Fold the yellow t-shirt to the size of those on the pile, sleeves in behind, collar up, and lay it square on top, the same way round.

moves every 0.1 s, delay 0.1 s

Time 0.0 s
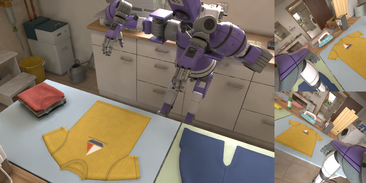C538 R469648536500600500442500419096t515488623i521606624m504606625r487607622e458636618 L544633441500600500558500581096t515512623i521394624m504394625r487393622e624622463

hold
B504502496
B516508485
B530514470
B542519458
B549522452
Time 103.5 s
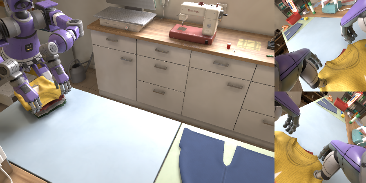C538 R370691469484598513583521448038t515520624i521573625m504574625r488574621e286634497 L395691501484598512430480568037t515479624i521427626m504428626r487427622e406639586

R499502500499500499500t500505500i500496500m500496500r500495500 L499501500500500499500t500495500i500506500m500506500r500505500
R500501501t500504500i500496500m500496500r500496500 Lt500496500i500506500m500506500r500505500
R500501501499500499500t500504500i500496500m500496500r500496500 L499501501499500499500t500496500i500506500m500506500r500505500
R499502501499500498500t500505500i500496500m500496500r500496500 Lt500495500i500506500m500506500r500505500
Rt500505500i500496500m500496500r500496500 Lt500495500i500506500m500506500r500505500
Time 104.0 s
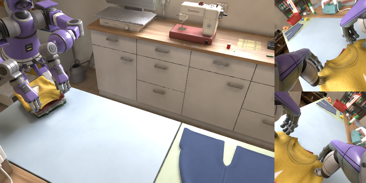C538 R370692470486598511583518448026t515527625i521567625m504567625r488566621e284635497 L394691502485598512430481568021t515473625i521437626m504437626r487435622e406639586

R499502500499500499500t500505500i500496500m500496500r500496500 L499501500500500499500t500495500i500506500m500506500r500505500
R500502500499500499500t500505499i500496500m500496500r500496500 Lt500495500i500506500m500506500r500505500
R500503500499500499500t500506499i500496500m500496500r500496500 L499501500499500499500t500495500i500506500m500506500r500505500
R499502500499500499500t500506499i500495500m500495500r500496500 Lt500494499i500507499m500506499r500505500
R499502500499500499500i500495500m500495500r500496500 L500501500t500494500i500507499m500506499r500505500
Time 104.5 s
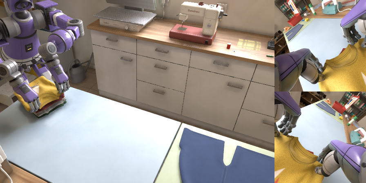C538 R369693470488599509584515448016t515530625i521561625m504561625r488560621e283635497 L394691502486598511429483569005t515466625i521445626m504446626r487443622e406639586

R499502500499500498500t500501500i500495500m500495500r500496500 L500501500500500499500t500494500i500506499m500506500r500506500
Ri500495500m500495500r500495500 L500502500t500495500i500505499r500506500
R500502500499500499500i500494500m500495500r500495500 L499501500499500499500t500493500m500503500r500506500
R500503500499500499500i500494500m500495500r500495500 L499501501t500492499
Ri500493499m500495500r500495500 Lt500492499
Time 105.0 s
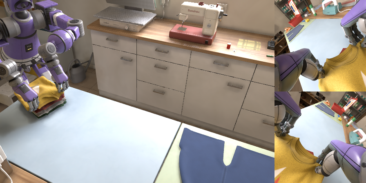C538 R369692470490599508584513447009t514530625i521555626m504554626r488553622e281636497 L394692502488599510429484569000t515461626i521451625m504453626r487451622e407639586

Ri500492498m500494500r500495500 L501501500t501490496i499505498m500503498
R499503500t501509498m500498499 Lt503476489i498514494m500507495
Rt503524492i498487494m501494496 Lt505464480i497521489m501511493
Rt505537484i497481491m501491494 Lt506462478i499523488m502511493
Rt506540481i498478489m501489494 Lm502510494
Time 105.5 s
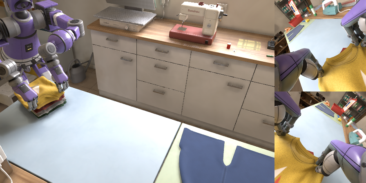C538 R369692470490599508584512447001t514533624i519548625m504550625r488547622e280636497 L394692502488599510429485569000t513456624i520450625m503454625r487453622e407639586

Rt506538481 Lt506465480
Rt506539481i497478488 Li497523488
Rm502488494 Lt506467481
L500497500t504480489i498512494m500501497r500493501
Rt505539480 L500495500t501507500i500490501m499487501r499484501
